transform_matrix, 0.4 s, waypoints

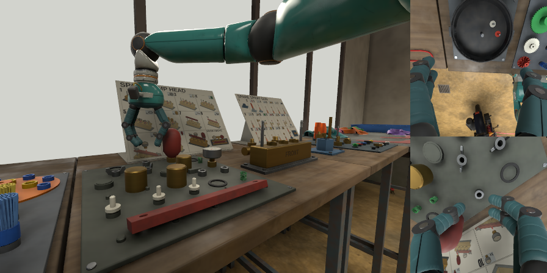R 637 -188 69, 3 2 -100, 57 82 3, 36, tips 0 -30 146, 12 23 147, -12 23 147. L 401 484 192, 0 0 -100, 0 -100 0, 126, tips 0 75 145, 12 -74 147, -12 -74 147. Base. Head -34 6. Camera 162 -52 127, 82 -56 -10, -57 -82 0
right matrix: -0.820 0.571 0.028 0.637 0.572 0.820 0.017 -0.188 -0.013 0.030 -0.999 0.069; gripper: 0.036; thumb: 0.000 -0.030 0.146; index: 0.012 0.023 0.147; middle: -0.012 0.023 0.147
left matrix: 1.000 0.001 -0.001 0.401 0.001 -1.000 0.001 0.484 -0.001 -0.001 -1.000 0.192; gripper: 0.126; thumb: 0.000 0.075 0.145; index: 0.012 -0.074 0.147; middle: -0.012 -0.074 0.147
base: 0.000 0.000 0.000
head: -0.601 0.101

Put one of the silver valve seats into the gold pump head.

right matrix: -0.822 0.569 0.030 0.637 0.570 0.822 0.016 -0.188 -0.015 0.030 -0.999 0.063; gripper: 0.021; thumb: 0.000 -0.017 0.143; index: 0.012 0.015 0.145; middle: -0.012 0.015 0.145
left matrix: 1.000 0.000 -0.001 0.401 0.000 -1.000 0.001 0.484 -0.001 -0.001 -1.000 0.192
